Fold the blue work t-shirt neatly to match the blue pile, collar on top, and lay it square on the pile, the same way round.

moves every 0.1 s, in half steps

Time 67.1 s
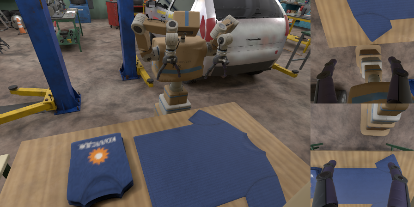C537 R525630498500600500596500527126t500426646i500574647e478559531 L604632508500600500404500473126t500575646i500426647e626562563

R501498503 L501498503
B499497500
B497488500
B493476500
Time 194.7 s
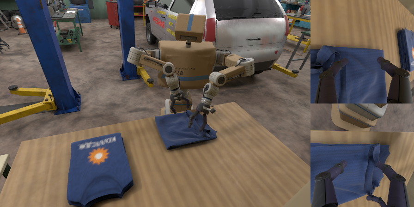C537 R547678474533594503591468525085t500448647i500550648e475594492 L562676429465578448418447477085t500552647i500450648e635605487

R467500492494500518500t500477499i500524499 L472482493t500523499i500476499
R466502494494500522500t500490499e525478505 L472484493499500497500t500510499
R469504493493500524500t500497499i500505499e535476504 L472486493t500503499i500496499
R474506494493500524500t500499500 L475490495t500501500
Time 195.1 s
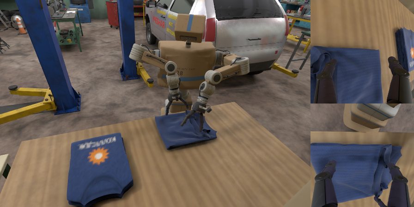C537 R540679472519598500595482526126t500426646i500573647e479589493 L556673427466579449417449477126t500574646i500427647e627604487

R480508495492500525500 L482492494501500498500
R485512498492500525500 L488498497
R493512500494500522500 L496500500
R499514502494500518500 L499506502498500499500
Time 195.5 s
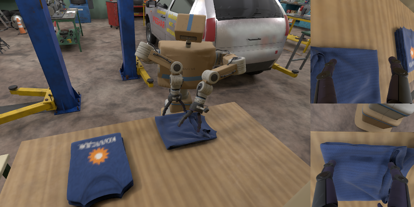C537 R536682471503600495596499527126t500425646i500574647e488588492 L553673426467579449417450477126t500575646i500426647e623604487

R502516504496500514500 L501514503
R502518504496500511500 L501524503
R502520504497500510500 L501528503
R502520504498500508500 L501528503
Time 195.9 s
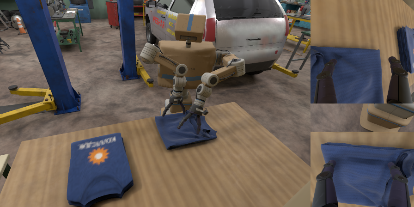C537 R536686471494600493596508527126t500425646i500574647e495589492 L553678426467579449416450477126t500575646i500426647e623607487

R502516504499500506500 L501524503
R501512503497500505500 L501520503
R501506503498500503500 L501510503
hold
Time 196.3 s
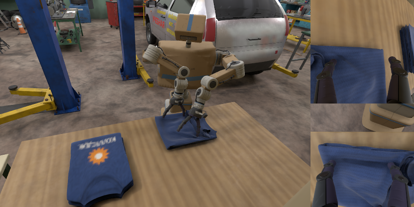C537 R536689471490599492596512527126t500425646i500574647e499591491 L553682426467579449416450477126t500575646i500426647e623609486

hold
hold
R505498503 L504498505
R511498504 L510498506501500498500
R515496506 L515498506
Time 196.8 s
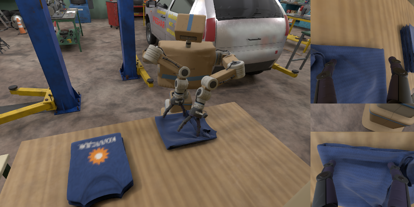C537 R537689471490599492596512527126t500425646i500574647e500591491 L554682426467579449416450477126t500575646i500426647e623609486

R517496507 L516498505501498498500
R518498508 L518498506500500496500
R522498510 L518498508500500496500
R524498510 L522500510500500496500
